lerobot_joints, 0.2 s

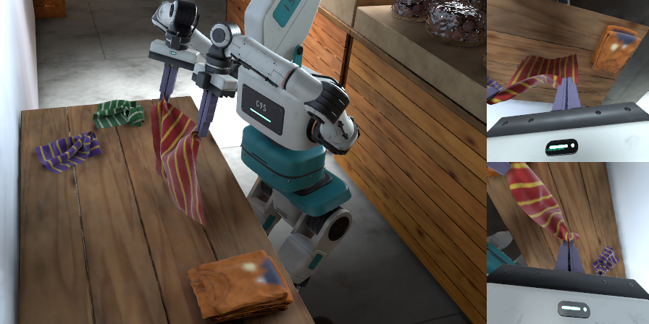R joints 133 26 -89 90 -64 103 -157, 430 -97 1141, 26 0 -97, 67 -72 18, 2. L joints 135 26 -92 89 -62 102 -114, 429 101 1142, 25 1 -97, -1 100 1, 2. Torso joints 262. Base. Camera 1146 1175 1864, -53 -66 -53, -80 60 6
{"right_j1.pos": 133.4, "right_j2.pos": 25.8, "right_j3.pos": -88.9, "right_j4.pos": 89.9, "right_j5.pos": -64.0, "right_j6.pos": 103.1, "right_j7.pos": -156.7, "right_grip.pos": 1, "left_j1.pos": 135.4, "left_j2.pos": 25.8, "left_j3.pos": -91.6, "left_j4.pos": 89.4, "left_j5.pos": -62.2, "left_j6.pos": 102.3, "left_j7.pos": -113.6, "left_grip.pos": 1, "t1.pos": 262.3, "forward.pos": 0.0, "left.pos": 0.0, "turn_left.pos": 0.0}

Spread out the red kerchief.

{"right_j1.pos": 132.6, "right_j2.pos": 25.4, "right_j3.pos": -89.4, "right_j4.pos": 88.4, "right_j5.pos": -66.0, "right_j6.pos": 102.2, "right_j7.pos": -157.5, "right_grip.pos": 2, "left_j1.pos": 134.1, "left_j2.pos": 25.0, "left_j3.pos": -92.2, "left_j4.pos": 86.8, "left_j5.pos": -65.1, "left_j6.pos": 101.5, "left_j7.pos": -116.3, "left_grip.pos": 2, "t1.pos": 262.3, "forward.pos": 0.0, "left.pos": 0.0, "turn_left.pos": 0.0}
